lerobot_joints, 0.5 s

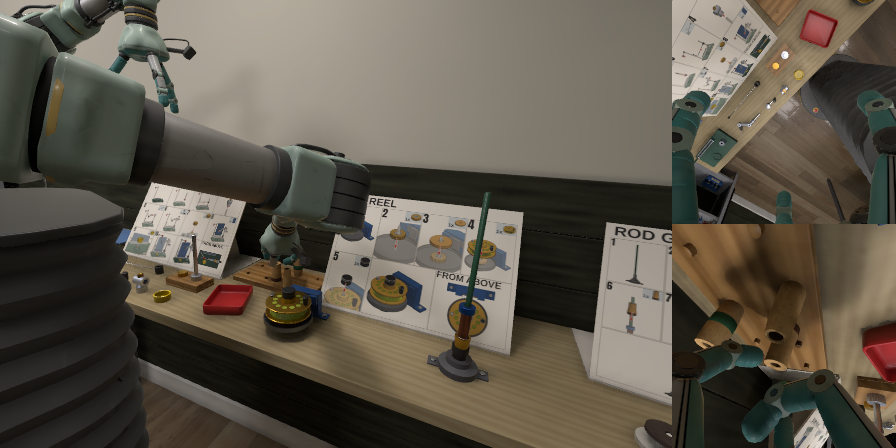R joints 75 15 -94 80 -118 52 80, 587 78 68, 24 52 -82, -89 45 2, 38, tips 0 -30 138, -18 -10 95, -26 15 147. L joints 131 50 -90 108 -110 142 -81, 373 258 457, 0 0 -100, 0 -100 0, 142, tips 0 82 147, 71 -41 147, -71 -41 147. Torso joints 350. Base. Camera 102 -532 378, 75 62 -24, 65 -76 5
{"right_j1.pos": 75.3, "right_j2.pos": 15.0, "right_j3.pos": -94.2, "right_j4.pos": 79.5, "right_j5.pos": -118.0, "right_j6.pos": 52.2, "right_j7.pos": 80.1, "right_grip.pos": 26, "right_thumb_x.pos": 0.0, "right_thumb_y.pos": -29.7, "right_thumb_z.pos": 138.1, "right_index_x.pos": -18.1, "right_index_y.pos": -10.5, "right_index_z.pos": 94.7, "right_middle_x.pos": -25.8, "right_middle_y.pos": 14.8, "right_middle_z.pos": 146.8, "left_j1.pos": 130.8, "left_j2.pos": 49.9, "left_j3.pos": -90.1, "left_j4.pos": 107.9, "left_j5.pos": -109.6, "left_j6.pos": 142.2, "left_j7.pos": -81.0, "left_grip.pos": 100, "left_thumb_x.pos": 0.0, "left_thumb_y.pos": 82.0, "left_thumb_z.pos": 146.6, "left_index_x.pos": 71.1, "left_index_y.pos": -41.0, "left_index_z.pos": 146.5, "left_middle_x.pos": -71.1, "left_middle_y.pos": -41.0, "left_middle_z.pos": 146.5, "t1.pos": 350.3, "forward.pos": 0.0, "left.pos": 0.0, "turn_left.pos": 0.0}

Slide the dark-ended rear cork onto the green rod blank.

{"right_j1.pos": 72.9, "right_j2.pos": 14.5, "right_j3.pos": -94.4, "right_j4.pos": 77.6, "right_j5.pos": -118.7, "right_j6.pos": 50.3, "right_j7.pos": 79.5, "right_grip.pos": 27, "right_thumb_x.pos": 0.0, "right_thumb_y.pos": -29.6, "right_thumb_z.pos": 138.1, "right_index_x.pos": -18.2, "right_index_y.pos": -10.5, "right_index_z.pos": 94.7, "right_middle_x.pos": -25.7, "right_middle_y.pos": 14.6, "right_middle_z.pos": 146.8, "left_j1.pos": 130.8, "left_j2.pos": 49.9, "left_j3.pos": -90.1, "left_j4.pos": 107.9, "left_j5.pos": -109.6, "left_j6.pos": 142.2, "left_j7.pos": -80.9, "left_grip.pos": 100, "left_thumb_x.pos": 0.0, "left_thumb_y.pos": 82.0, "left_thumb_z.pos": 146.6, "left_index_x.pos": 71.1, "left_index_y.pos": -41.1, "left_index_z.pos": 146.5, "left_middle_x.pos": -71.1, "left_middle_y.pos": -41.0, "left_middle_z.pos": 146.5, "t1.pos": 350.3, "forward.pos": -0.2, "left.pos": 0.1, "turn_left.pos": 0.0}
